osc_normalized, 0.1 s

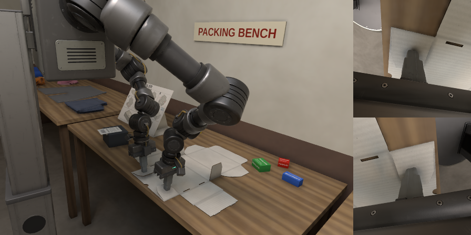R 330 -137 24, -1 14 -99, -99 -12 0, 0. L 310 27 22, 2 -13 -99, 99 11 1, 0. Base. Camera -99 -848 583, 52 80 -32, 85 -53 4

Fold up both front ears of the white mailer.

[0.002, -0.017, 0.048, 0.000, 0.000, 0.000, 0.99, -0.001, 0.022, 0.042, 0.000, 0.000, 0.000, 0.99, 0.000, 0.000, 0.000]
